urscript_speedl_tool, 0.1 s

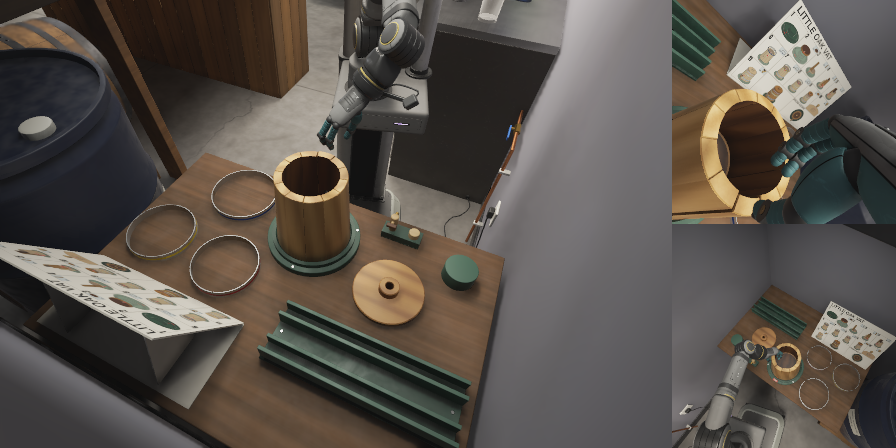R 13 481 615, -14 96 23, -82 2 -57, 32, tips 12 17 104, 20 62 106, 5 62 106. Base. Camera 1557, 1 78 63, 100 -2 0

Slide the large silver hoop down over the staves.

speedl(in_tool([-0.135, 0.184, 0.019, -0.33, -0.08, -0.05]), a=5)
rq_move(153)
set_thumb([0.000, 0.000, 0.000])
set_index([0.000, 0.000, 0.000])
set_middle([0.000, 0.000, 0.000])
set_base([0.000, 0.000, 0.00])
